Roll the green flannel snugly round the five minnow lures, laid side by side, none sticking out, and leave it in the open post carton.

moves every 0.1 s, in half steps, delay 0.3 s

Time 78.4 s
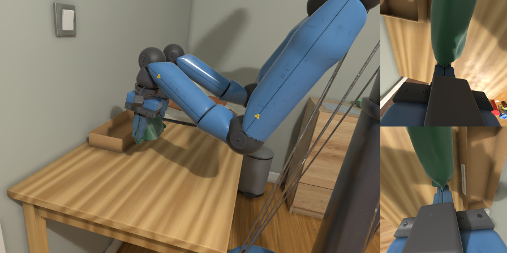C521 R477584486485599504404485525004e562554480 L466584436486599503596514475007e539558395

R448498571503500510500 L447498569504498511500
R448498571503500510500 L445498570504498511500
R448498571502498512500 L446498572504498511500
R449498568502498512500 L447498569504498511500
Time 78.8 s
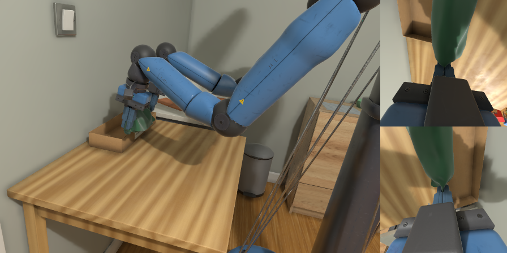C521 R465584502478597505406477524004e555550486 L454584451479598505595522477007e529551404

R455498562503500510500 L453498563504500511500
R460498555502500508500 L460498555503500510500
R470498537501498506500 L470498537502498508500
R482498521503500505500 L480498522
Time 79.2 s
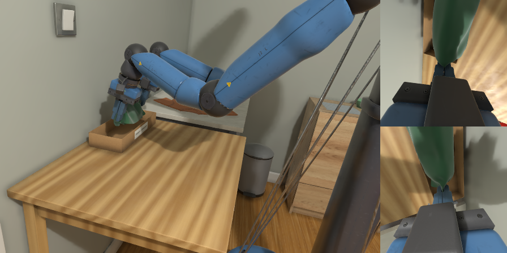C521 R454583517471595507407470522004e548543493 L442584467471596506593529478007e521542414

R494498510 L491498509502500503500
R499496503501500502500
hold
hold
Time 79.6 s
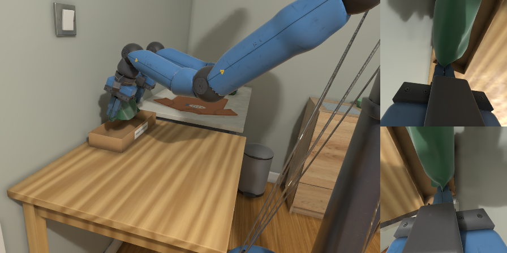C521 R448584525467594508408466522004e543538497 L436583475467594507592533479007e516535420

R500500500
hold
hold
hold
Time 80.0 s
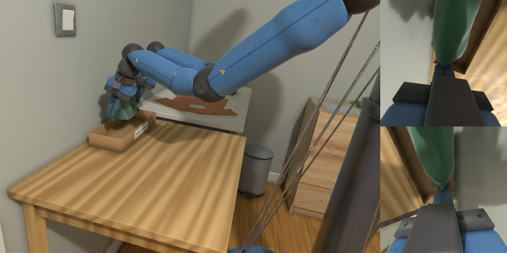C521 R448583525467594508409466521004e543538497 L436583475467594507592534480007e517535420

hold
hold
hold
hold
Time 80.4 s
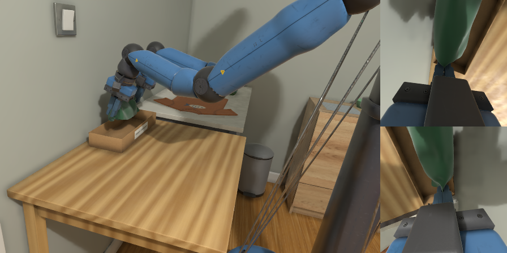C521 R448583525467594508409466521004e543538497 L436583475467594507592534480007e517535420

hold
hold
R500508500 L500508500
R500518500 L500520500
